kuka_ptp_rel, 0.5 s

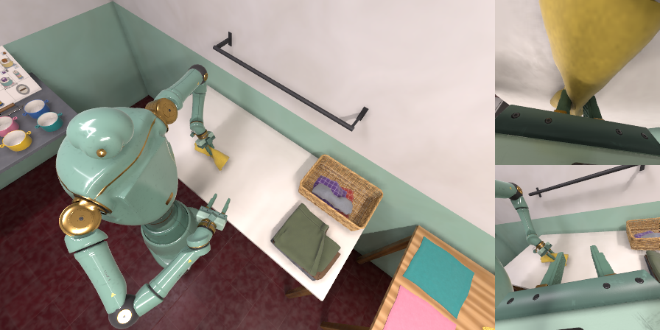R joints 61 40 -77 114 -70 27 -63, 384 48 343, 0 98 -21, 100 0 1, 48. L joints 38 88 -125 111 -58 -35 -38, 145 434 29, 47 -16 -87, 33 94 0, 19. Torso joints 426. Base. Camera 567 -304 1288, -13 50 -86, 94 34 6

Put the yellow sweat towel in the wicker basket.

L: PTP_REL {A1 0.79, A2 6.77, A3 2.19, A4 6.04, A5 0.53, A6 4.36, A7 -5.56}
L: GRIP(10.3)
